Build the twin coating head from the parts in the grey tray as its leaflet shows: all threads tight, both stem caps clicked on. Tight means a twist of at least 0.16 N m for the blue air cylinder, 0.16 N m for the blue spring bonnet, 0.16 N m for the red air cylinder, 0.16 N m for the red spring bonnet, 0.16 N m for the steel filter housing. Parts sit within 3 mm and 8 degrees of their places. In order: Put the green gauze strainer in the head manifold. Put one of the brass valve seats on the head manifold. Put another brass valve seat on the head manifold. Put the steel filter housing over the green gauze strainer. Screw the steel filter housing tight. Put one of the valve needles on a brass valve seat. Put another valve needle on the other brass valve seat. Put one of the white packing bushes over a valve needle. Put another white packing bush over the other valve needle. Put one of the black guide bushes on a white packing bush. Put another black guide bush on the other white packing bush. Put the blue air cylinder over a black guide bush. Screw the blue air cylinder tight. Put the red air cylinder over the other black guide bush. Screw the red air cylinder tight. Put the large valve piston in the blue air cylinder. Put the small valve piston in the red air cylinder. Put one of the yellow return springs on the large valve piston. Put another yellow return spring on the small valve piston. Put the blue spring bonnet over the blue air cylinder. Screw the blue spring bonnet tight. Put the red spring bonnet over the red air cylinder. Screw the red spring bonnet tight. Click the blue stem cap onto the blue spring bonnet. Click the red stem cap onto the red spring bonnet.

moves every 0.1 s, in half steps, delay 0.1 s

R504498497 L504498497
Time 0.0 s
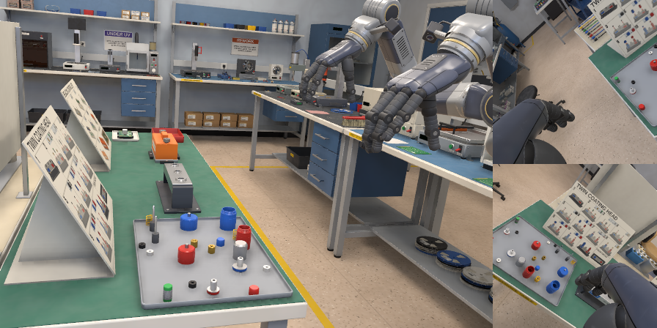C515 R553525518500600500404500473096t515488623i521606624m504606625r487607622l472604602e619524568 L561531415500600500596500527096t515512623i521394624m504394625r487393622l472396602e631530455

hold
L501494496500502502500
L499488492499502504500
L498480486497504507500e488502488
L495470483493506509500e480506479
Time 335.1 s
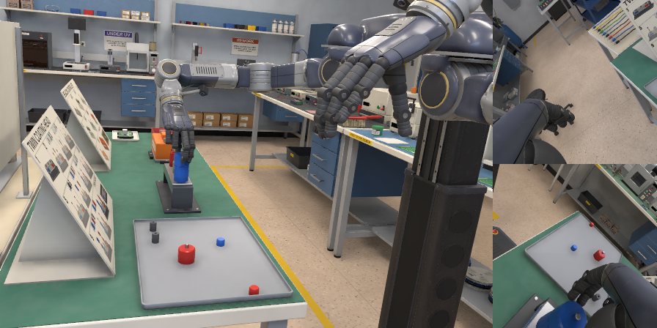C515 R463576548500600499544499410049t515515625i523578626m507578625r490540566l478539560e516523604 L538521388500600500597500526096t515512623i521394624m504394625r487393622l472396602e623517378

R502500502
hold
R504502501
hold
hold
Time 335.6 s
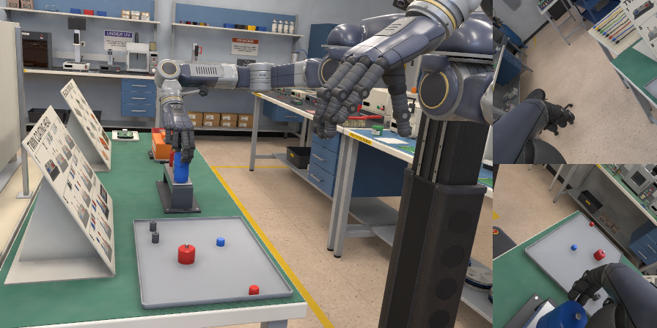C515 R463576548500600500543500410049t515515625i523578626m507578625r490540566l478539560e516524604 L538521388500600500597500526096t515512623i521394624m504394625r487393622l472396602e623517378

hold
Rt500505500i500494500m500495500
hold
R502498502t500505500i500494500m500495500
Rt500505500i500494500m500495500
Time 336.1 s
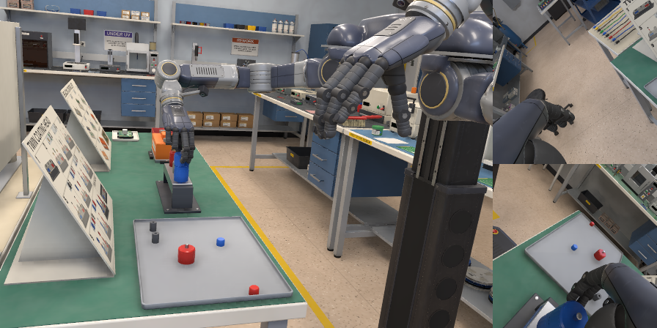C515 R463576548500600500543500410040t515518625i523573626m507574625r490540566l478539560e516524604 L538521388500600500597500526096t515512623i521394624m504394625r487393622l472396602e623517378

Rt500500499i500499500m500495500
Rt500503499i500497499m500498499r500500499
Rt501509498i500495498m500497498r500500498l501501498
Rt501515497i499493498m499495497r500500497
R500498502500512500500t501515497m499494498r500500497l501500497
R502498500500532500500i499492499r500500497l500500497
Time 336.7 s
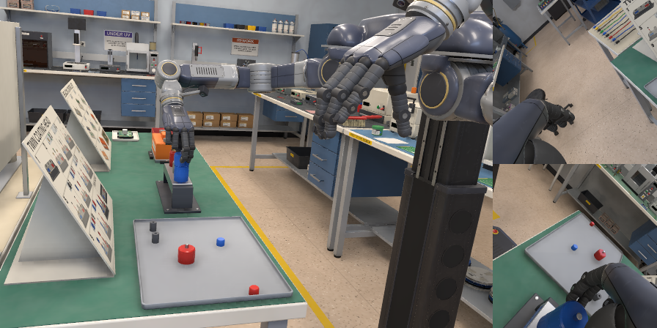C515 R463576548500600500543500410036t515520624i524571625m506572625r490541565l479540558e516524604 L538521388500600500597500526096t515512623i521394624m504394625r487393622l472396602e623517378

R502498500500560500500t501513498m500493499r500500497e545504535
R502498502500586500500r500500497l500500498
R502498502500598502500r500500497l501501498e573492548
R500498502500600502500
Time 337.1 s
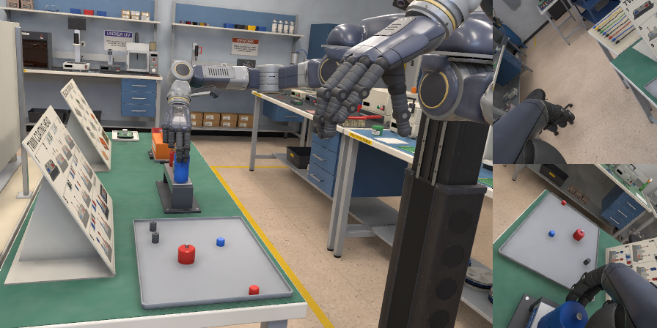C515 R463576548500600500502500400036t515521624i524571626m506572625r490540561l479540555e526525611 L538521388500600500597500526096t515512623i521394624m504394625r487393622l472396602e623517378

R500498502500594500500r500501497l500501498e552458532
R500498502500584500500e532438521
R502500502500574500500
R502500502500570500500r499501499l500501498e507466505 Le502500500
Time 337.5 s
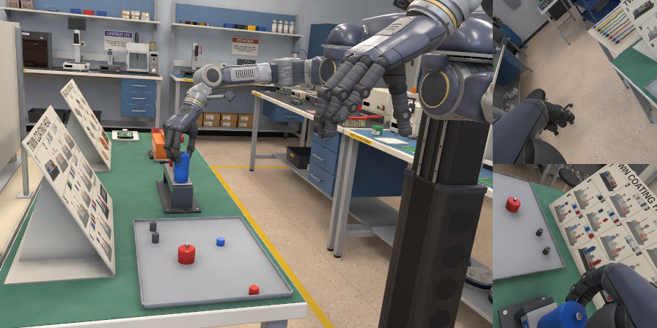C515 R463576548500600500438501422036t515521624i524571626m506572625r490541558l479541553e537516618 L538521388500600500596500526096t515512623i521394624m504394625r487393622l472396602e623517378

R502500502500568500500e498488498 Le500498500
R502500502500568500500
R502500502500572500500r500501499
R502500502500582500500
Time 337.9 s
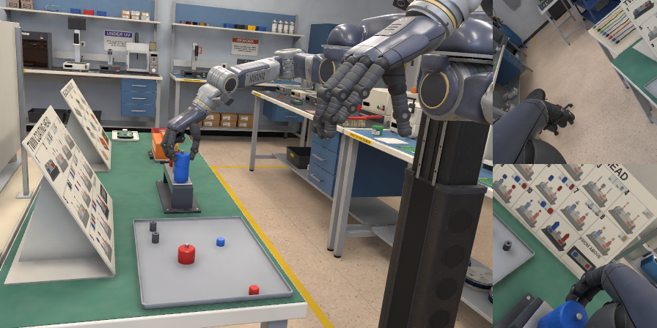C515 R463576548500600500408500462036t515521624i524571626m506572626r490542557l478542551e537512618 L538521388500600500597500526096t515512623i521394624m504394625r487393622l472396602e623517378

R502500502500590500500e437522466
R502498502502598500500
R502498502502604500500
R502500502500606500500e413528428
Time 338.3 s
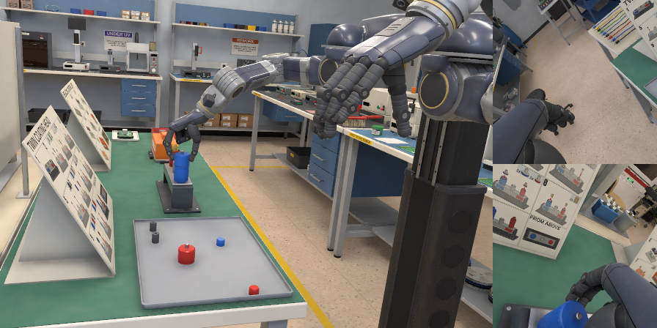C515 R463576548500600500403500526036t515521624i524571626m506572626r490543556l478542551e525516612 L538521388500600500597500526096t515512623i521394624m504394625r487393622l472396602e623517378

R502500502500606498500e418508423
R504500501502604498500e421466418
R504500501502604498500e432438420
R504500501502606498500e446432424 Le500498500
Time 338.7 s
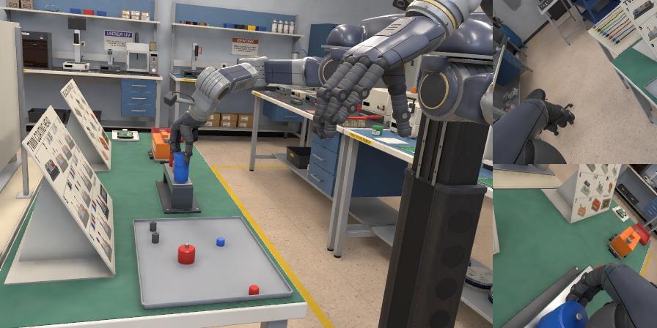C515 R463577548500600499450500587036t515521624i524571626m506572626r490543556l478542551e508517596 L538521388500600500597500526096t515512623i521394624m504394625r487393622l472396602e623517378

R504500501500602500500e459438428
R504498501500582500500e474452446
R502498502500560500500t501510498i499494498m500495498e486470464
R502498502500534500500t500504500i500498500m500498500e492480477
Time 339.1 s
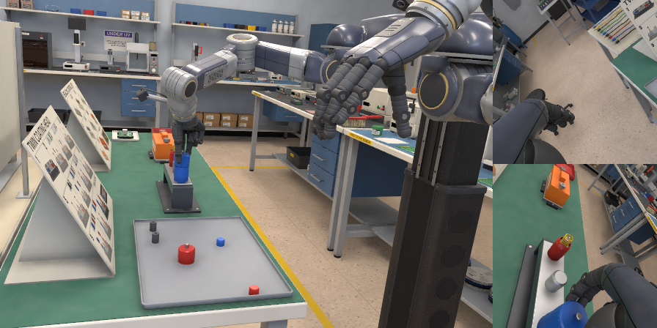C515 R463577548500600501521500598036t515521624i524571626m506572626r490543556l478542551e499504582 L538521388500600500597500526096t515512623i521394624m504394625r487393622l472396602e623517378

R502498502498512500500t500499500i500501500m500501500e496486487
Rt500498500i500502500m500502500e499486492
R502500502500496500500t500497500i500503500m500503500
Rt500496500i500504500m500504500e499488492
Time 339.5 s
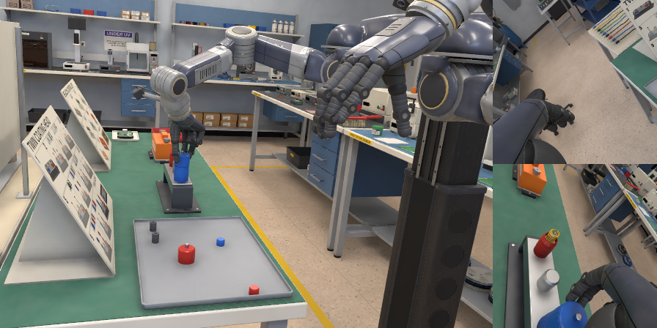C515 R463576548500600500535500594039t515518624i524572626m507573626r490543556l478542551e498500579 L538521388500600500597500526096t515512623i521394624m504394625r487393622l472396602e623517378

R502500502500492500500t500496500i500506500m500505500r500500503l500498504e500478490
R502498502500476500500t500498500r500499504l500499503e505468495
R502498502500454500500r500498507l501498505
R502498502500428500500l501499503
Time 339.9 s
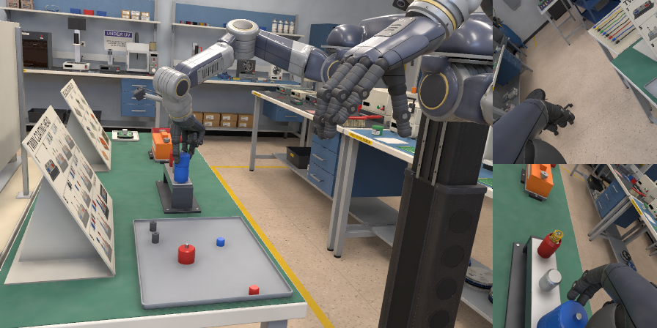C515 R463577548500600500526500596049t515515624i524578626m507578626r490542559l478540553e499495577 L538521388500600500597500526096t515512623i521394624m504394625r487393622l472396602e623517378

R502500502498406498500r500501503l500500502e524492545
R502500502498398498500r500500502l500500502e534516569
R502500502500398500500r500500502e545530586
R502500502500396502500r500499502l500500502e555534586
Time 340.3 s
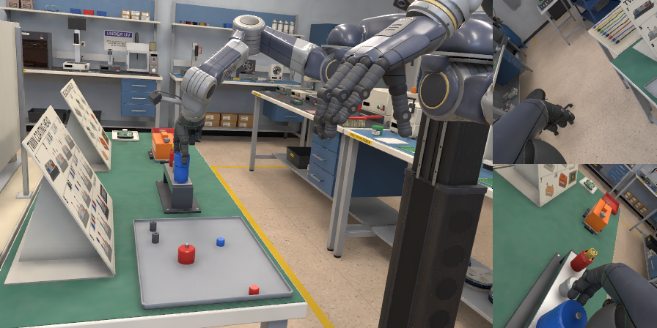C515 R463577548501600500463500593050t515514624i524579626m507579626r490541564l478540557e504494587 L538521388500600500597500526096t515512623i521394624m504394625r487393622l472396602e623517378

R500498502498396502500l500500502
R502500502498398500500e581518583
R502498502500398500500
R502498502498404500500
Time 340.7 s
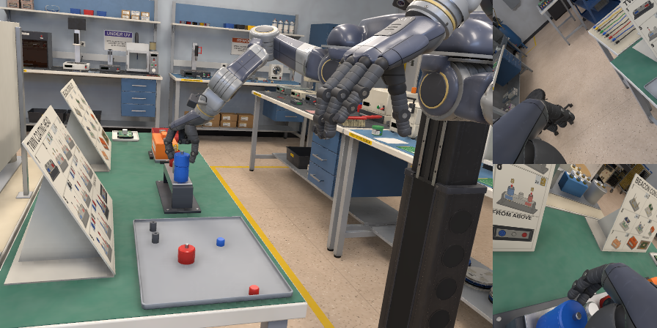C515 R463577548501600500408500540050t515515624i524579626m507579626r490540566l478539559e518498605 L538521388500600500597500526096t515512623i521394624m504394625r487393622l472396602e623517378

R502500502498410500500l501500500e562474532
R500502502498422500500e544478519
R498498502498436500500e531496515
R500498502498444500500
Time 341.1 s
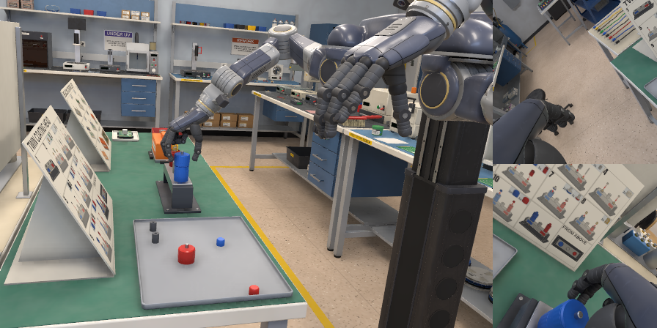C515 R463577548500600501404501473050t515515624i524579626m507579626r490540566l479539559e532495614 L538521388500600500597500526096t515512623i521394624m504394625r487393622l472396602e623517378

R500498502498446500500
R498500502500444500500e513566518
R500500502500440500500e514614520
R502498502498438500500e505622507
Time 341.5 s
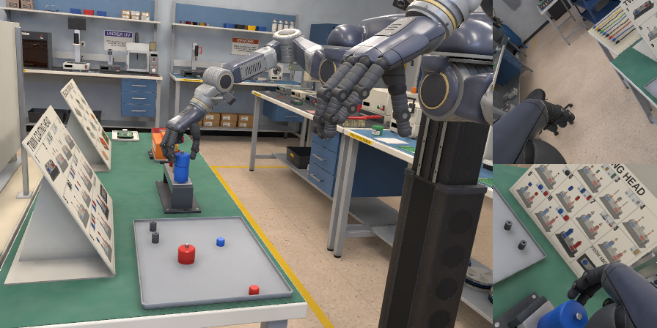C515 R463576548500600501423501437050t515515624i524579626m507579626r490540566l479539559e536501617 L538521388500600500597500526096t515512623i521394624m504394625r487393622l472396602e623517378

R502498502498430500500e488598492
R502500502500416500500
R502500500500404502500
R500500500500398502500e423512452
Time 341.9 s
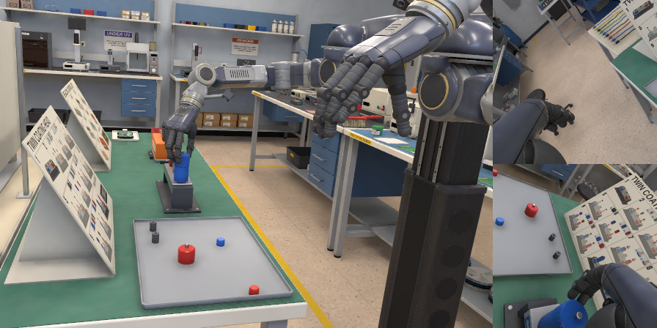C515 R463576549500600500466500406050t515515624i524579626m507579626r490540566l479539559e533522616 L538521388500600500597500526096t515512623i521394624m504394625r487393622l472396602e623517378

R500500500502402500500
R502498500502422500500
R502498500500448500500
R502498502500476500500
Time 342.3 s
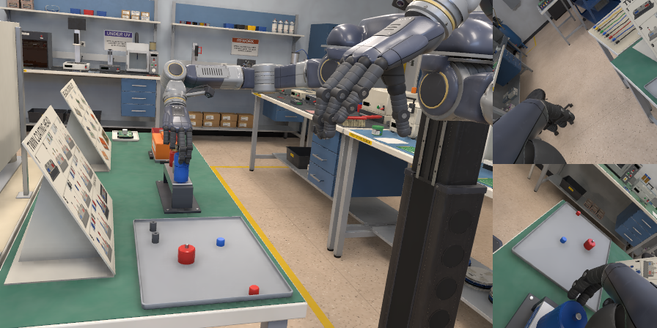C515 R463577548500600499533499406050t515515624i524579626m507579626r490540566l479539559e519524606 L537521388500600500597500526096t515512623i521394624m504394625r487393622l472396602e623517378

hold
R503500504502500502500
Re496492499
hold
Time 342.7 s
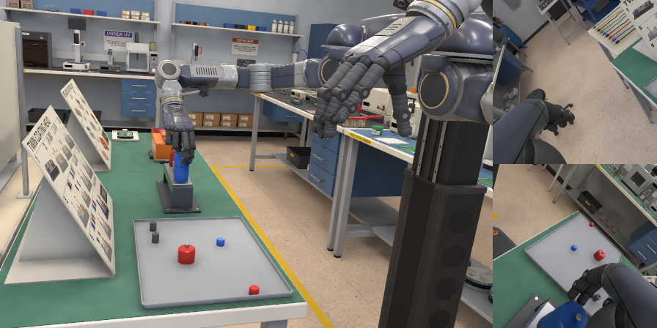C515 R463576548500600500543500410050t515515624i524579626m507579626r490540566l479539559e516524604 L538521388500600500597500526096t515512623i521394624m504394625r487393622l472396602e623517378

hold
R502498500t500505500i500495500m500494500
hold
Rt500505500i500494500m500494500
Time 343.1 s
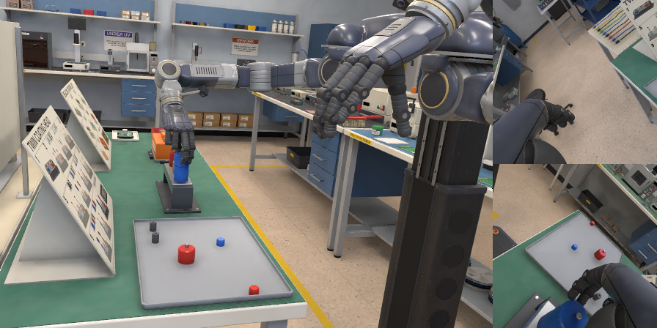C515 R463577548500600500543500410048t515515625i524578626m507577626r490540566l479539559e516523604 L538521388500600500597500526096t515512623i521394624m504394625r487393622l472396602e623517378

Rt500505500i499494500m500494500
Ri500494500m500499500
Rt500501500i500498500m500498499
Rt500506499i499497499m500496498r500500499
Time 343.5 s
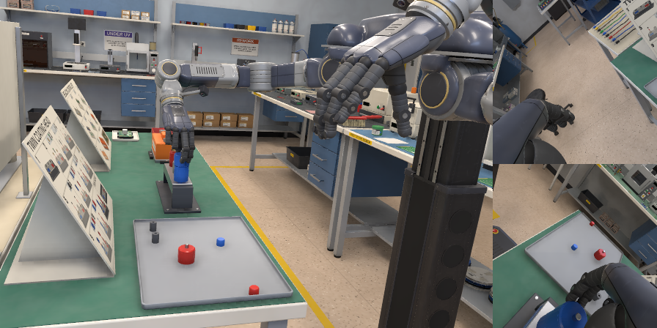C515 R463576548500600500543500410038t515519625i524571626m507573626r490540566l479539559e516523604 L538521388500600500597500526096t515512623i521394624m504394625r487393622l472396602e623517378

Rt501511498i499495499m500493498r500500497l500500497
R502500502500508500500
R502500500500528500500t501511498i499494499m500493498r500500497
R502500500500554500500r500500497l501501498e540506532
R502500502500580500500l501501498
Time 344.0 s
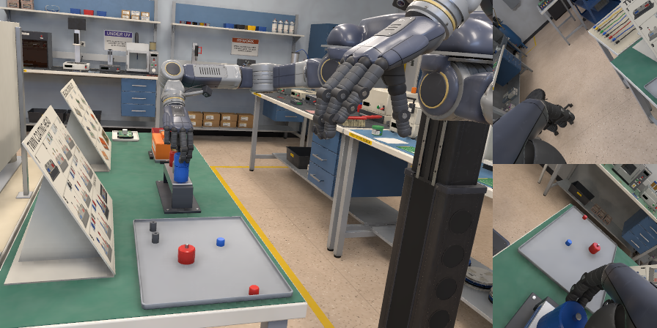C515 R463576548500600500530500404036t515520625i524571626m507572625r490540562l479539556e518524605 L538521388500600500597500526096t515512623i521394624m504394625r487393622l472396602e623517378

R502500502500596500500t501512498i499494499r500500497l501501498e573498548
R502500502500602500500t501513497i499493498m499493498l500500498e573482544
R502500502500596502500t502515497i499492498m499492498r500501497l500500498e557456535
R502500502498582502500l500500498e539440524
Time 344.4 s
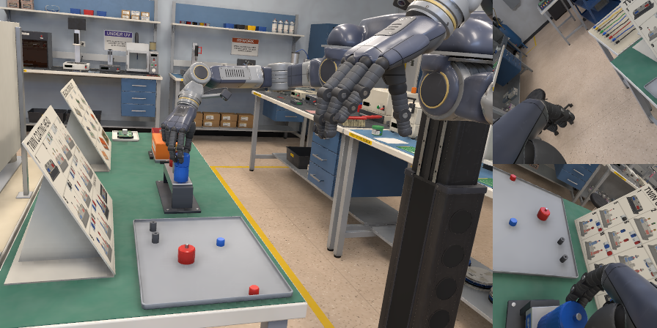C515 R463577548500600501460501408036t514521624i524571625m506572625r490540559l479540554e533522615 L538521388500600500596500526096t515512623i521394624m504394625r487393622l472396602e623517378

R502500502500572500500r500501498l500501498
R500500502500568500500e502428502
R502500502500564500500e488426490
R504500501500560500500t502513498i499493499r499501499
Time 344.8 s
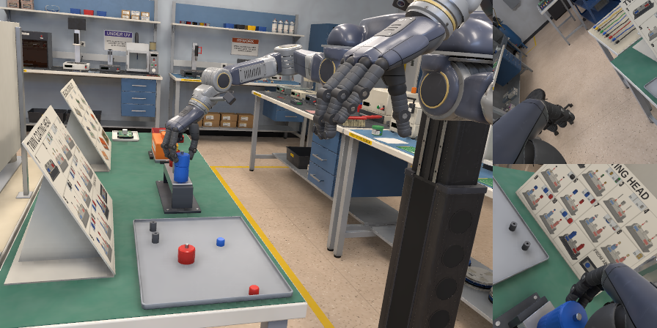C515 R463577548500600500419500441035t515521624i524570625m506571625r490541557l478541551e537508618 L538521388500600500597500526096t515512623i521394624m504394625r487393622l472396602e623517378

R502500502500560500500t502511498i499494499m500494498
R502500502500566500500t502513498i499493499m500493498r500501499
R502500502500578500500t502514497i499492498m500492498r500501499
R502500502502588500500t502515497e438528470
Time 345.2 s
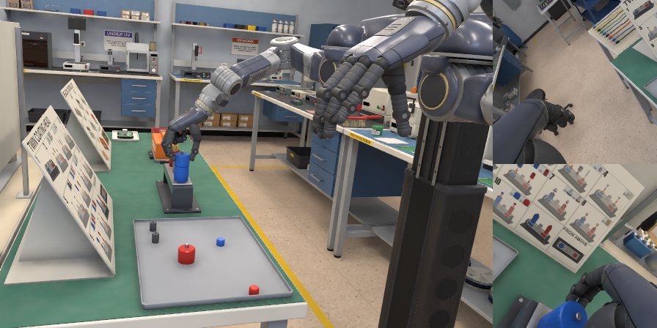C515 R463576548500600500401500485036t515521624i524571626m506572625r490542556l478541551e534503616 L538521388500600500597500526096t515512623i521394624m504394625r487393622l472396602e623517378

R502500502502596500500e418522449
R502500502502602500500
R502500502502606500500e412530426
R502500502502608498500e420528422
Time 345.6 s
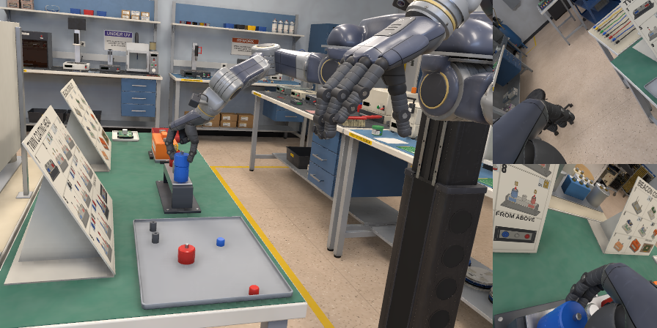C515 R463577548499600499416500554035t515521624i524571625m506571626r490543556l478541551e519509607 L538521388500600500597500526096t515512623i521394624m504394625r487393622l472396602e623517378

R502500502502606498500e429498419 Le500500500
R504502501502606498500e439458419
R504500501502606498500e449438415
R504500501502602498500e462440421
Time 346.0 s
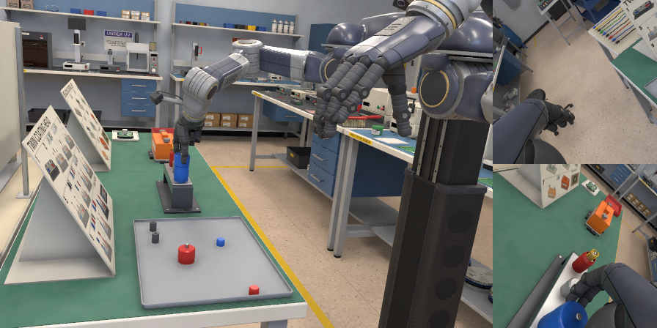C515 R463577548499600500480500598035t514521624i524570625m506571626r490543556l478541551e504508590 L538521388500600500597500526096t515512623i521394624m504394625r487393622l472396602e623517378

R502500500500582498500e478454443
R502498500500558500500t501511498i499495499m500495498e487472462
R502498502500530500500t500503500i500498500m500498500e494484479
R502500502500512500500t500499500i500501500m500501500e498488488
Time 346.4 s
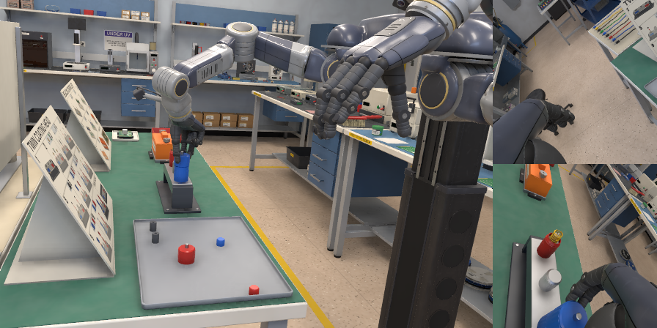C515 R463577548500600500533500594036t514521624i524571625m506572626r490543556l478541551e498498578 L538521388500600500597500526096t515512623i521394624m504394625r487393622l472396602e623517378

R502500500500502500500t500498500i500502500m500502500e498488488
R502500500500496500500t501497500i500504500m500503500e501484492
R502500502500494500500t501496500i500505500m500505500r500500501
R502498502500490500500i500505500m500505500r500497503l500499504
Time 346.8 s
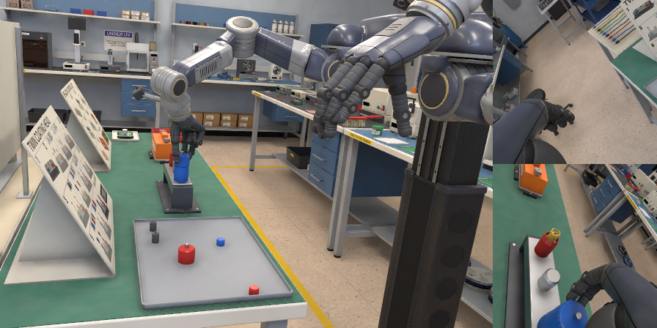C515 R463577548500600500534500594042t515518625i524574626m506575626r490543556l478541551e498495576 L538521388500600500597500526096t515512623i521394624m504394625r487393622l472396602e623517378

R502498502500474500500r500498506l500499503
R503498504500452500500i499502500r500499504l500498506
R503500504500426500500r500500506
R502500502500406498500l501499504e526502554
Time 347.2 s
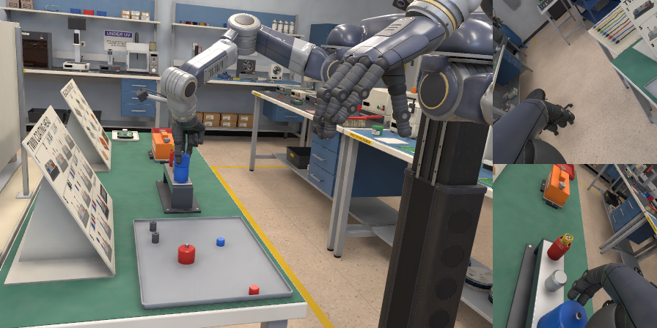C515 R463577548500600500508500600049t515515624i524578626m506579626r490540561l478539556e499493577 L538521388500600500597500526096t515512623i521394624m504394625r487393622l472396602e623517378

R502500502498398498500r500500504e536526579
R502500502498396500500e545540588
R502500502498396502500e558534588
R500500502498398502500e572524587
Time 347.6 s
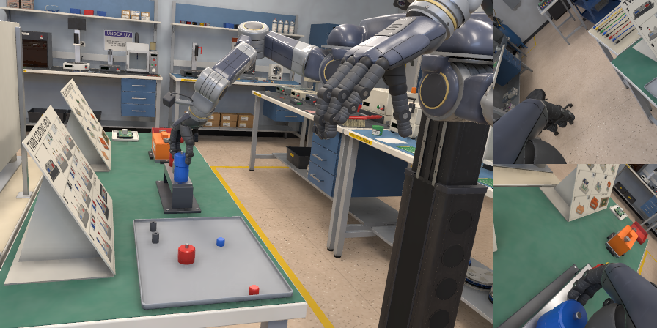C515 R463577548501600500436500577049t515515624i523579626m506579626r490540566l479539559e507496592 L538521388500600500597500526096t515512623i521394624m504394625r487393622l472396602e623517378

R500498502498398500500
R502498500500400500500e580488563
R502498500500410502500
R502500502498422500500
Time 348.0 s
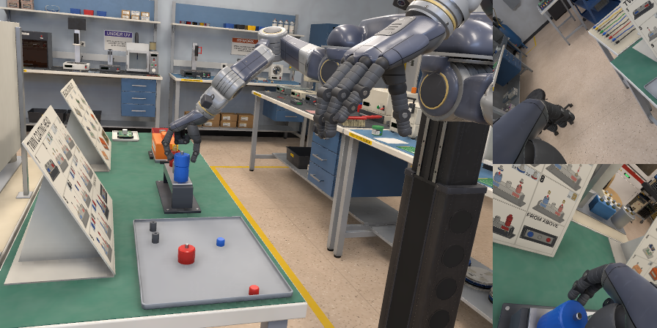C515 R463577548500600501401500512049t515515624i523579626m506579626r490540566l479539559e523497608 L538521388500600500597500526096t515512623i521394624m504394625r487393622l472396602e623517378

R502500502498430498500e547496526
R500500502498440500500
R500500502498446500500
R501500504498448500500
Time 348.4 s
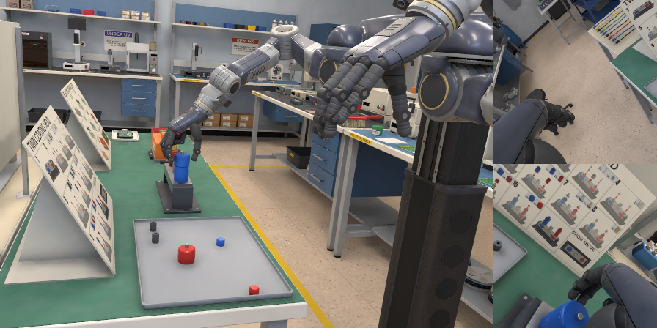C515 R463577548500600501407501462049t515515624i523579626m506579626r490540566l479539559e533495614 L538521388500600500597500526096t515512623i521394624m504394625r487393622l472396602e623517378

R498498502498448500500
R500498500500444500500e514586522
R500498502500440500500e512622520
R502500502498436500500e503620506
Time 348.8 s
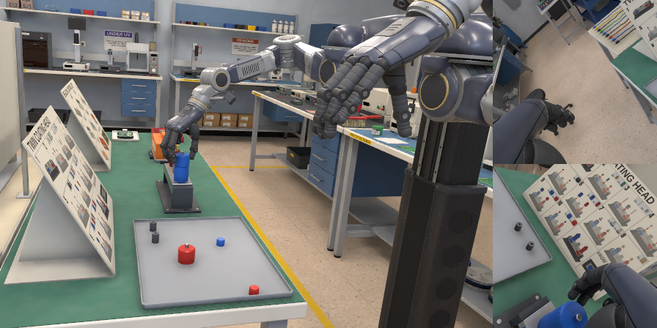C515 R463577548500600501430501429049t515515624i523579626m506579626r490540566l479539559e536502617 L538521388500600500597500526096t515512623i521394624m504394625r487393622l472396602e623517378

R502500502500424500500
R502500502500410500500
R502498500500400500500
R502500498500398502500e420510449
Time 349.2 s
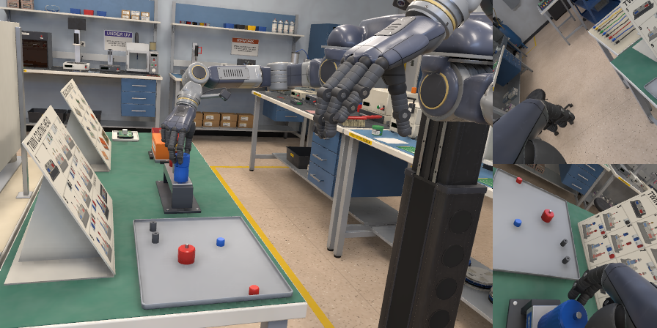C515 R463577549500600500482500402049t515515624i523579626m506579626r490540566l479539559e532522615 L538521388500600500597500526096t515512623i521394624m504394625r487393622l472396602e623517378

R502500500500412502500
R502498502500432500500
R502498502502460500500
R502498500502484500500
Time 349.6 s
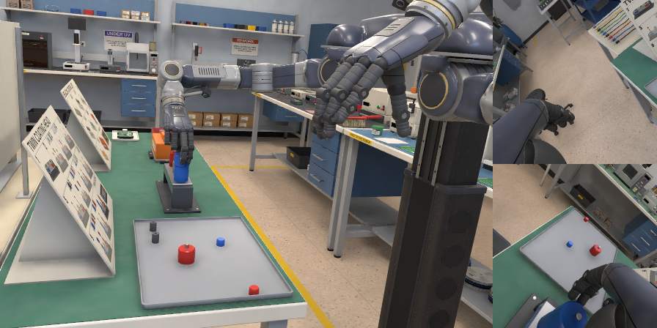C515 R463577548500600499540499408049t515515624i523579626m506579626r490540566l479539559e518524605 L537521388500600500597500526096t515512623i521394624m504394625r487393622l472396602e623517378

hold
hold
R500500502t500502500i500498500m500497500
Rt500505500i500495500m500494500
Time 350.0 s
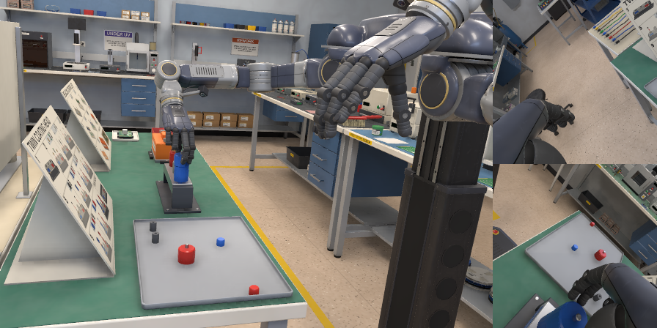C515 R463577548500600500543500410049t515515624i523579626m506579626r490540566l479539559e516523604 L538521388500600500597500526096t515512623i521394624m504394625r487393622l472396602e623517378

Rt500505500i500495500
Rt500505500i500495500m500494500
Rt500504500i500494500m500494500
Rt500499500m500494500
